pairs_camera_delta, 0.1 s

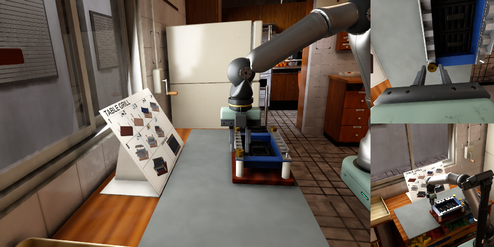R 164 72 727, 5 96 28, 98 1 -19, 32. Base. Camera 410, -5 -96 -29

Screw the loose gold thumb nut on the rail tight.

rotation rx=+0.0 ry=+0.4 rz=+0.1 grip=+7 | base forward=+0 left=+0 turn_left=+0.0
